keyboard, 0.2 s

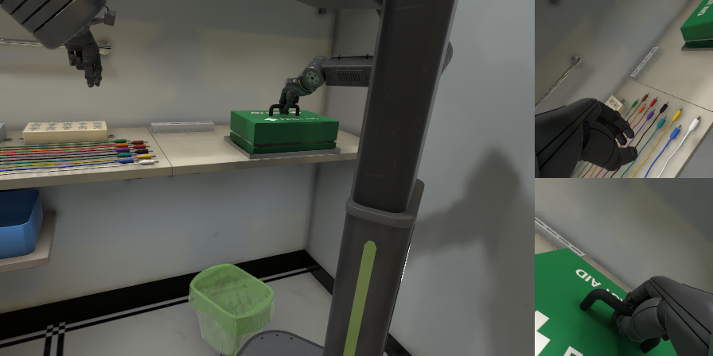R 69 190 1148, -18 96 22, -37 -27 89, 0, tips 13 43 101, 20 43 105, 4 33 99, -8 36 47, -18 35 42. L -384 94 796, 0 100 0, 22 0 -98, 9, tips 13 -28 104, 20 -50 105, 5 -50 105, -8 -34 55, -18 -33 50. Base. Camera 1107, 2 35 94, 100 -7 0

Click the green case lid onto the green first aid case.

R> f5 w1
